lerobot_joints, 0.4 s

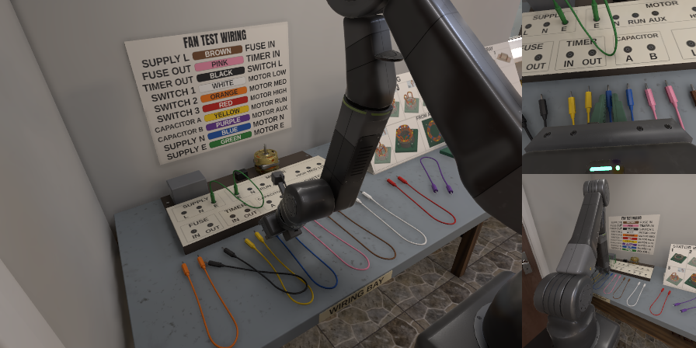R joints -16 52 114 -157 26 -9, 545 162 837, 64 0 -77, 1 -100 0, 11. Torso joints 480. Base. Camera 29 431 1335, 78 -38 -49, -48 -88 -9
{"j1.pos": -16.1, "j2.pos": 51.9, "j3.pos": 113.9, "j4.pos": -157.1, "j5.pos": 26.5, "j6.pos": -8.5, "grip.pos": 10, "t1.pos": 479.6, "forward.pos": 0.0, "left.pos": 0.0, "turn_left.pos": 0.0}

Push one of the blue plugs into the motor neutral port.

{"j1.pos": -16.2, "j2.pos": 45.6, "j3.pos": 115.0, "j4.pos": -152.4, "j5.pos": 21.5, "j6.pos": -12.3, "grip.pos": 0, "t1.pos": 479.6, "forward.pos": -0.1, "left.pos": 0.1, "turn_left.pos": 0.0}
